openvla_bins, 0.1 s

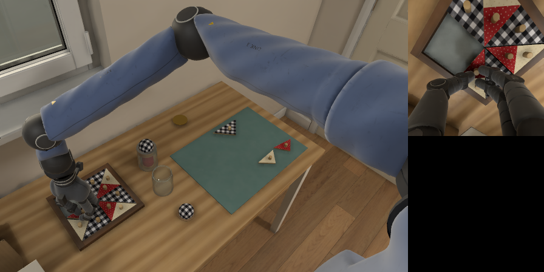R -393 242 962, -5 69 72, 99 15 -8, 3, tips 0 -14 176, 15 14 178, -15 8 177. Camera 1691, 6 -69 -72

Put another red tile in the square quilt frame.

128 130 128 128 128 128 0 128 128 128 128 128 128 128 128 128
